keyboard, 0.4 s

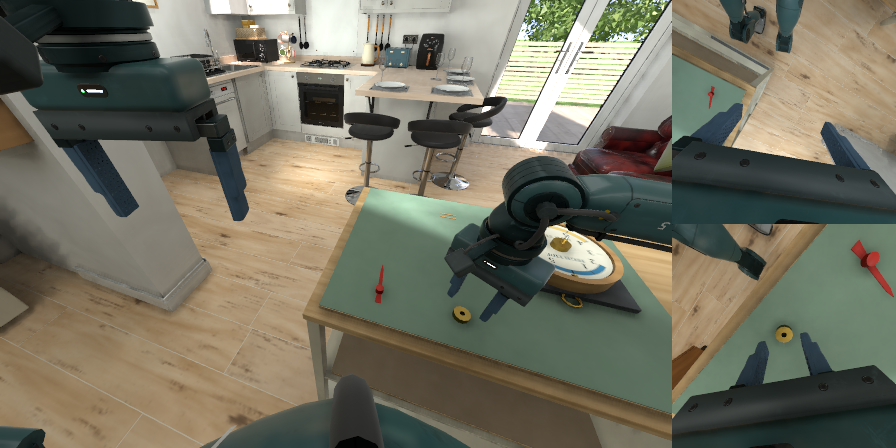R 220 348 226, 0 100 0, -63 0 78, 46. L -157 140 202, 0 100 0, -100 0 6, 110. Base. Camera 410, 0 63 77, 100 0 0

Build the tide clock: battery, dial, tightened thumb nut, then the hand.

R> f11
